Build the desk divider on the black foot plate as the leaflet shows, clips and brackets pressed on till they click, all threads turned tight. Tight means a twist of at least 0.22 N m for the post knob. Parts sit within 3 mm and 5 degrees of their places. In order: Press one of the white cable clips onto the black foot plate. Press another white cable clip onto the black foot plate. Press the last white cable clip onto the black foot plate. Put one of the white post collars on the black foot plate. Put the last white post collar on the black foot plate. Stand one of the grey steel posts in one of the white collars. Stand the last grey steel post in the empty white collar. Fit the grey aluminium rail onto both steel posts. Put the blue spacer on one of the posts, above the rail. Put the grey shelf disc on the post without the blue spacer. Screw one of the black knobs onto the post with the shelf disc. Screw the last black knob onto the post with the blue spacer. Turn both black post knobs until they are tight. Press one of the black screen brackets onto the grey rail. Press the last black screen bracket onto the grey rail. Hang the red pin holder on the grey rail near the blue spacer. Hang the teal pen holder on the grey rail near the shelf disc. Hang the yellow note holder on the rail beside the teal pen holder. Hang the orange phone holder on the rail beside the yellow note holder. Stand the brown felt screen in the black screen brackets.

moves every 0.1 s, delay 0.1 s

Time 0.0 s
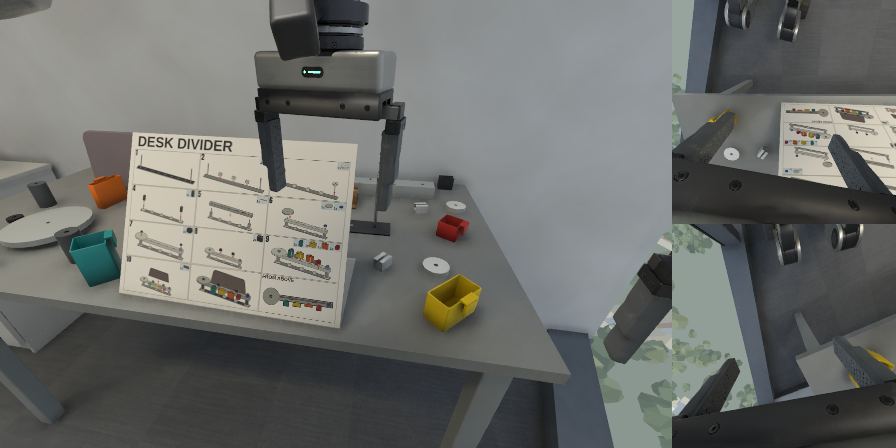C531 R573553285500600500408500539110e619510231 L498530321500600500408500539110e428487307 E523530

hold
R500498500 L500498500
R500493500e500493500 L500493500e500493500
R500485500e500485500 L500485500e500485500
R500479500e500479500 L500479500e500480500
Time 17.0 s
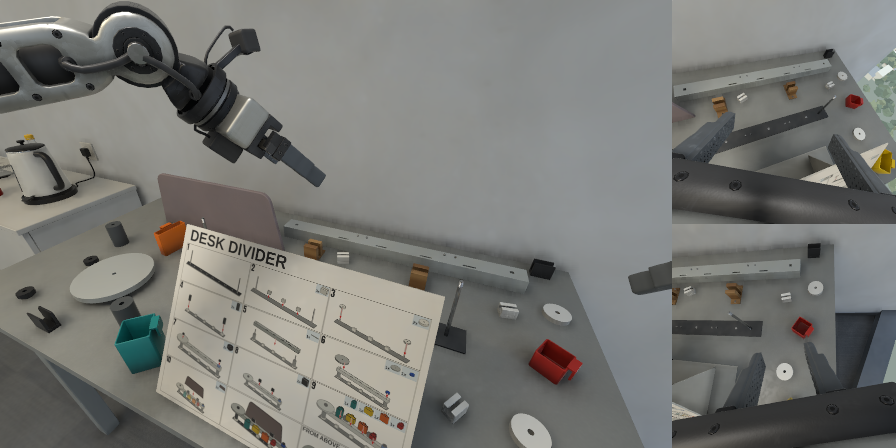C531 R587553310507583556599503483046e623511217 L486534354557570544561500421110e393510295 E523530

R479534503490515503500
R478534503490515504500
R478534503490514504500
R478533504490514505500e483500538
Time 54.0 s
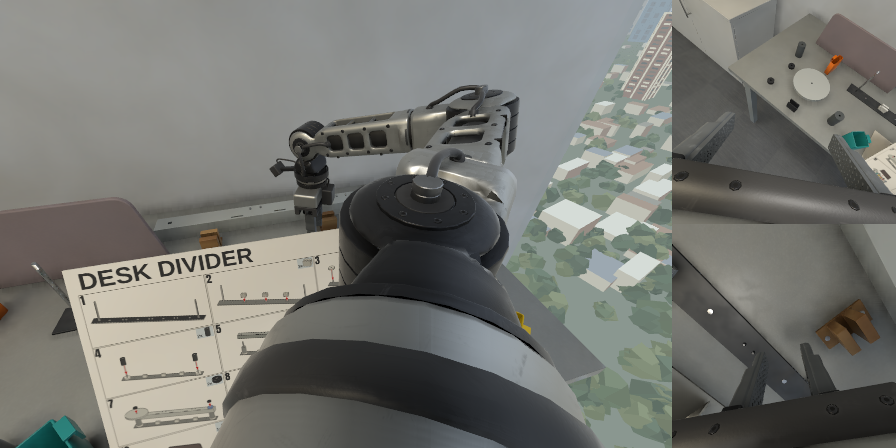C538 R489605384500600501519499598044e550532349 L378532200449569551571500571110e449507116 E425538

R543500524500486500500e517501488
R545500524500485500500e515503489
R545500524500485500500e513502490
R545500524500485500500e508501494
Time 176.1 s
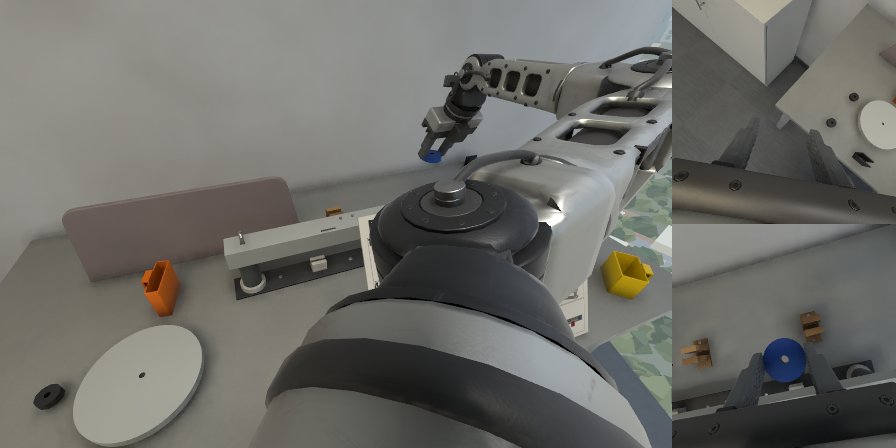C538 R559575419487590541595500531046e576520327 L383547212457582538566500575055e436505123 E432538

R498499500 L500500499 B500500478
R498500500
R498500500 L500500498
hold
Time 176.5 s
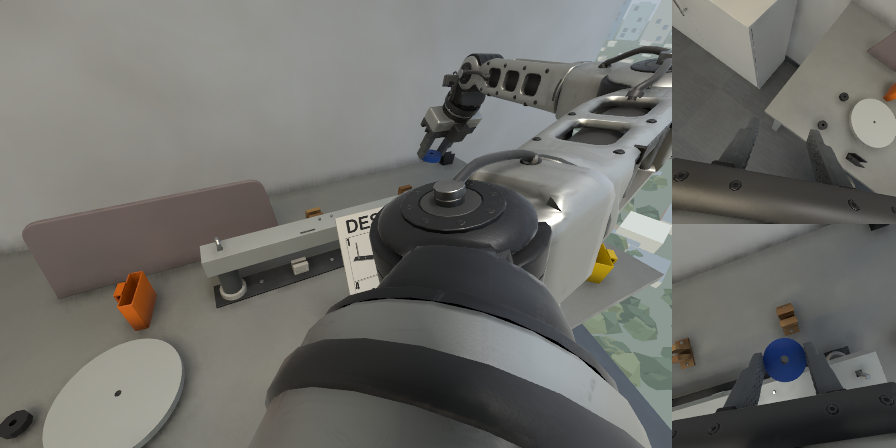C538 R558575419487590541595500531046e578520326 L383547212457582538566500575055e435505124 E432538

hold
hold
R504500500500501500500
R508501501500502500500
R516502502500503500500
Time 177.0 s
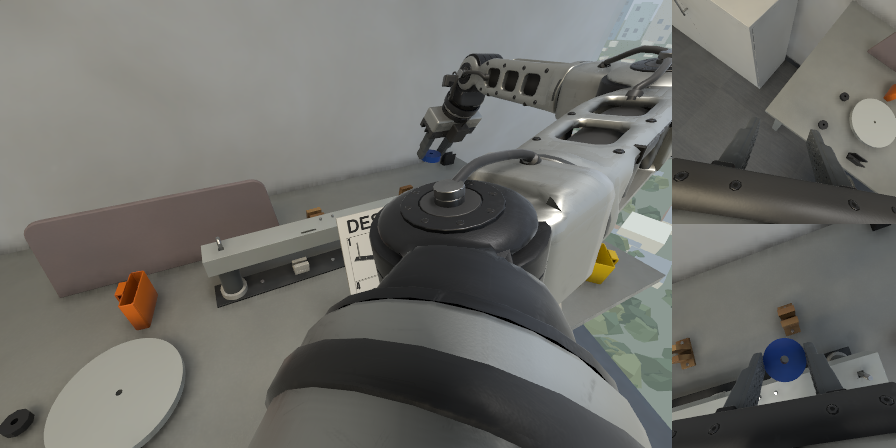C538 R559575419487590541595500531046e578520326 L383547211457582538567500575055e435505124 E432538

R522503503500504500500
R530504504500507500500
R535505504500508500500
R533505504500507500500
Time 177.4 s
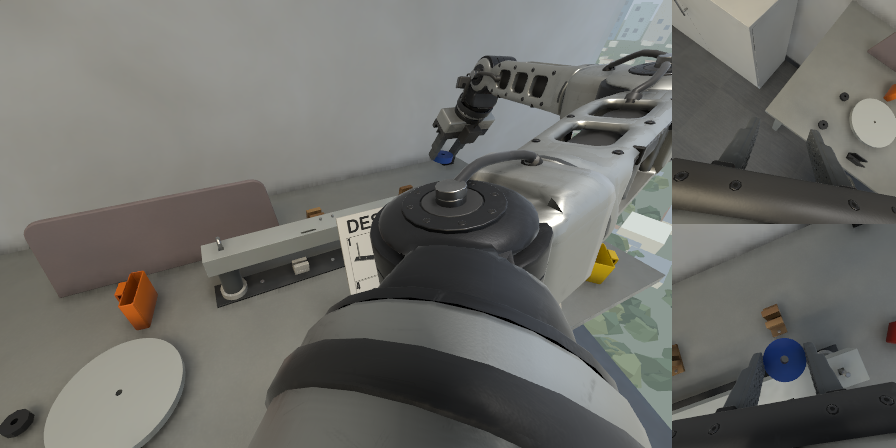C538 R568576421490591541597500524046e578521326 L383547211457582538567500575055e435505124 E432538

R527504503500505499500
R518502502500504499500
R511501501
R505501500500501500500
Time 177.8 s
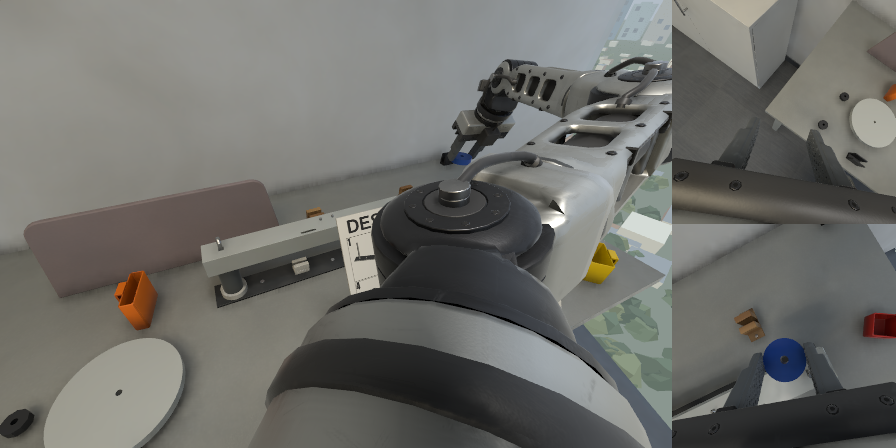C538 R580578422493591542599500516046e577523327 L383547211457582538567500575055e435505124 E432538

hold
hold
hold
R502501498
R506502494
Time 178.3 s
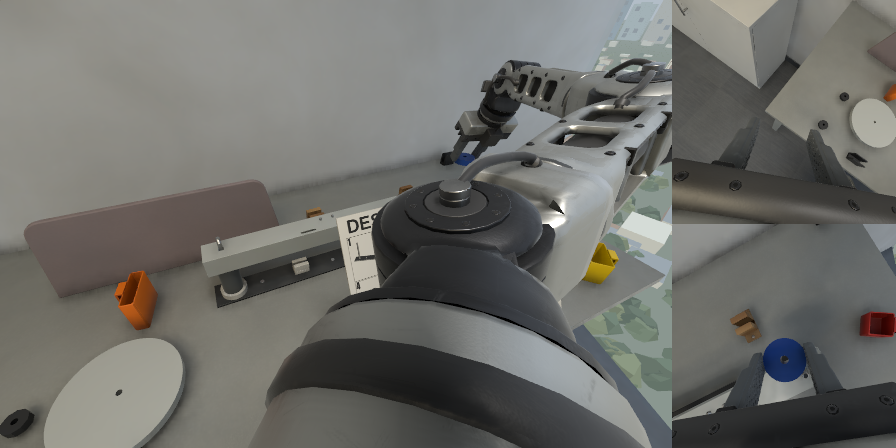C538 R581578422494591542599500515046e577523327 L383547211457582538566500575055e435505124 E432538

R510503489
R513504486500500501500
R511506488
R507508492
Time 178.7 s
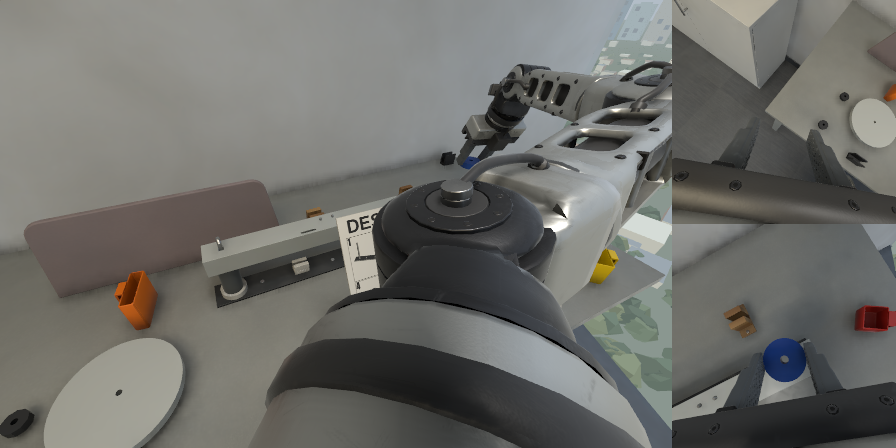C538 R585579418494590542599500515046e580523323 L383547211457582538566500575055e435505124 E432538

R503509496
R501509499e501507499
R500509500
R500508500
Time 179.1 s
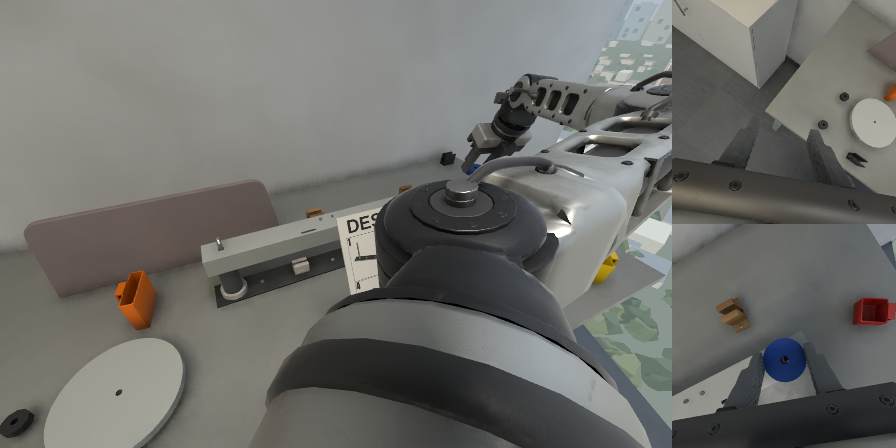C538 R587583416493591542599500515046e582525322 L383547211457582538567500575055e435505124 E432538

R500507500
R500507500
hold
hold
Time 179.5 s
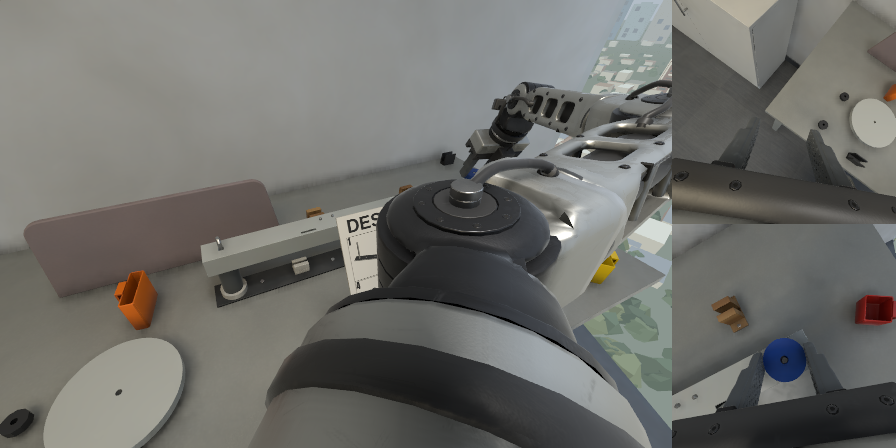C538 R587586416493591542599500515046e582527322 L383546211457582538566500575055e435505124 E432538

hold
R500503500
R500506500
R500507500
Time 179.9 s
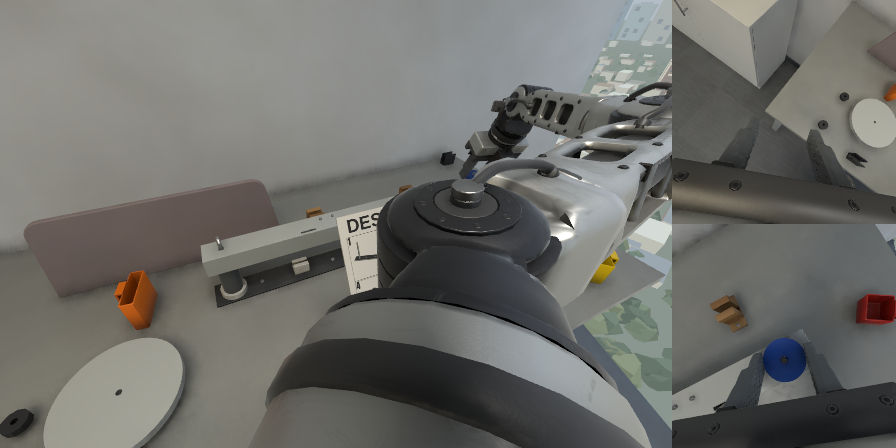C538 R587587416493591542599500515046e582527322 L383546211457582538566500575055e435505124 E432538

R500505500
R500503500
hold
hold
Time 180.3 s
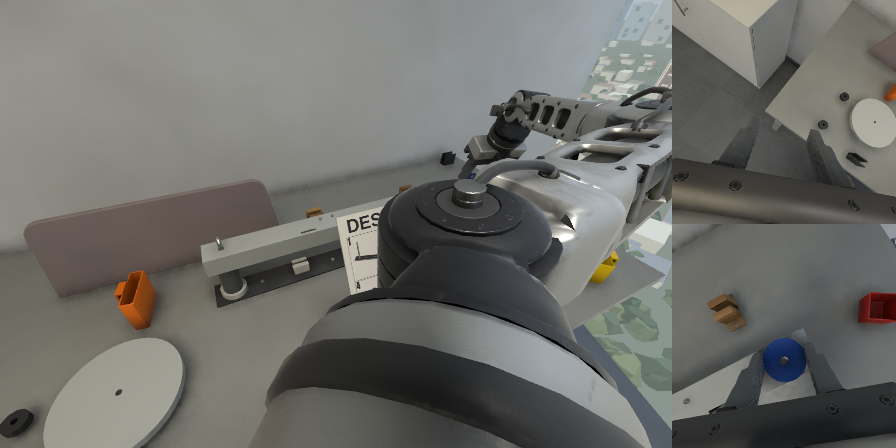C538 R587589416493591542599500515046e582528322 L383546211457582538567500575055e435505124 E432538

hold
hold
R500500500500500500516
hold
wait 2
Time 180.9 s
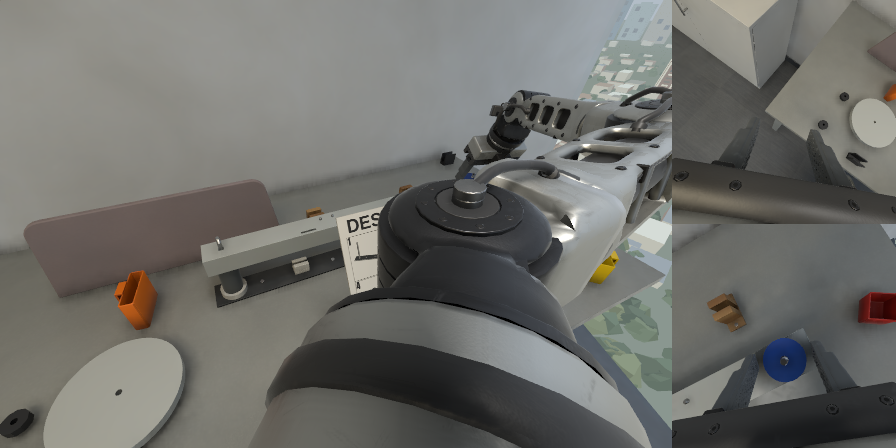C538 R587589416493591542599500515062e582528322 L383546211457582538566500575055e435505124 E432538

R500499500
R500495498
R501489496
R502481492
R501476490
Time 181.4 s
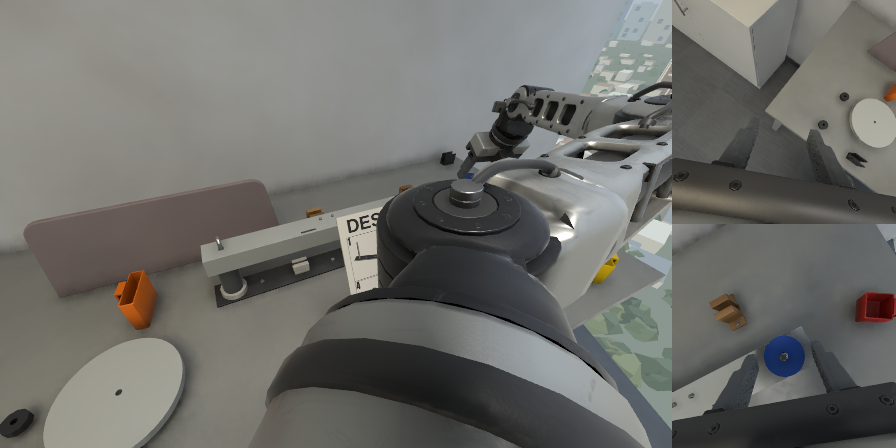C538 R587586414493591542599500515062e582527321 L383546211457582538566500575055e435505124 E432538

R501479491
R501486494
R500494498
R500498499
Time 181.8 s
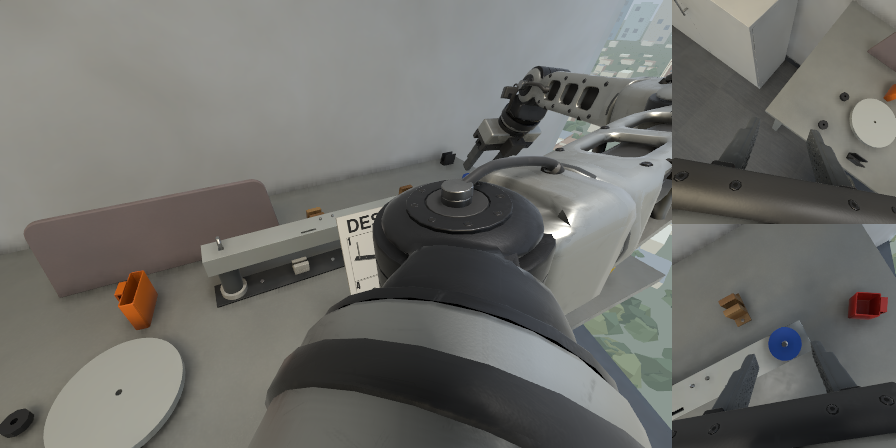C538 R588578411493590542599500515062e584522317 L383546211457582538566500575055e435505124 E432538

R500500500
hold
E502500
E518501
E547504
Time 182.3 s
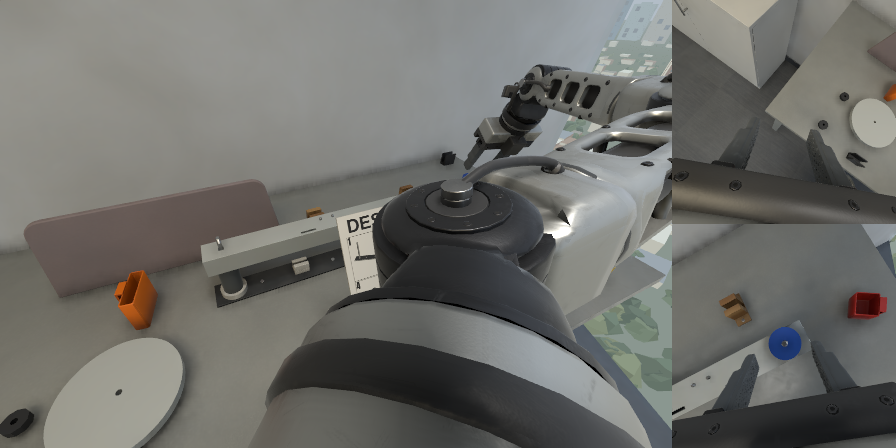C538 R588578411493591542599500515062e584522316 L383546212457582538567500575055e435505124 E432538

E582508
E608511
E618512
E609511
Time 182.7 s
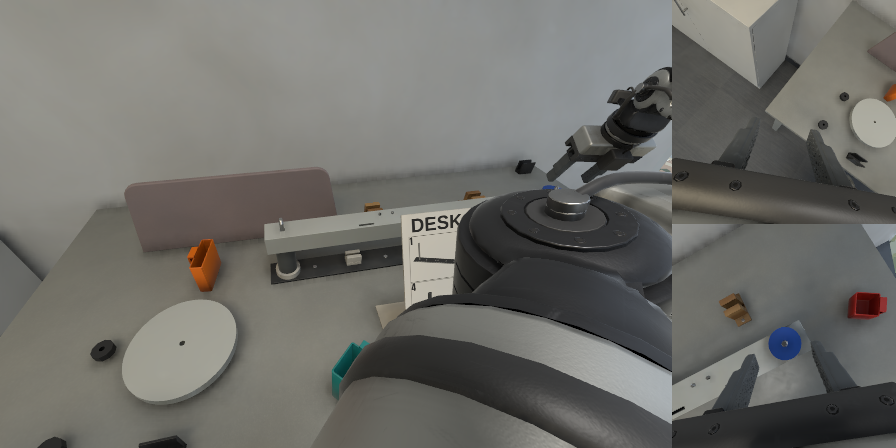C540 R634578380505591542599500487062e605521290 L382546245469582549585500553055e408505147 E448540

E582508
hold
hold
hold
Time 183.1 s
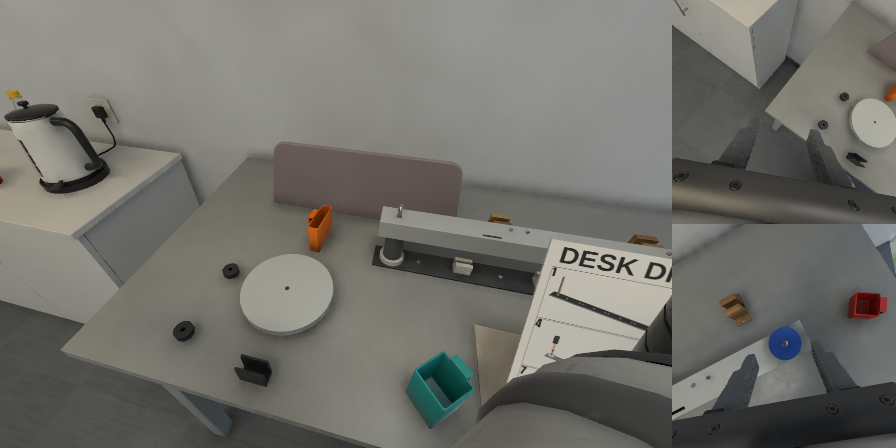C542 R681577317521591537587500450062e619520246 L397545290491582557599500516055e382504189 E471542

hold
hold
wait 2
L504503501500500498500
L509507503499499495500
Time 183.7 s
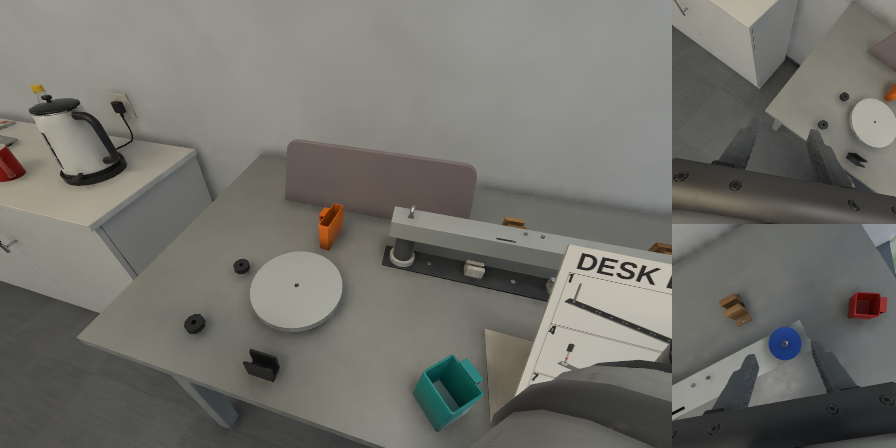C542 R683577312522591536585500448062e620520243 L398545292492582557599500514055e382504192 E472542

L516514507499499490500e495507511
L523519510499498486535e492513514
L527523510498498483500e493513516
L529523511498498482500e495510517
